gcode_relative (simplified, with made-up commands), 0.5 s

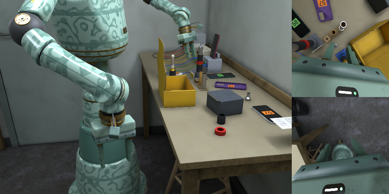R 245 -559 894, 0 -2 -100, -84 -55 1, 66. L 429 251 991, 27 -17 -95, -52 -85 0, 38. Base. Camera 453 -1152 1346, -18 90 -39, 98 18 -3

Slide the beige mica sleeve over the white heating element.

T2 G91 G1 X59.1 Y2.2 Z-51.7 A-0.4 B-1.0 C7.4 S37.8
